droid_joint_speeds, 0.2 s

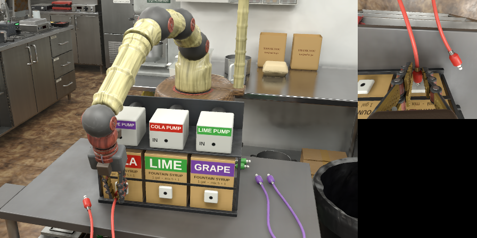R joints 2 59 13 50 -3 76 -9, 746 -38 74, -31 -4 -95, 14 -99 -1, 20. Torso joints 293. Base. Camera 1604 412 697, -89 -27 -38, -29 96 0

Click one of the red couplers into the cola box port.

[-0.01, -0.05, 0.04, 0.08, -0.02, -0.03, 0.02, 1.00, 0.000, 0.000, 0.000, 0.00]
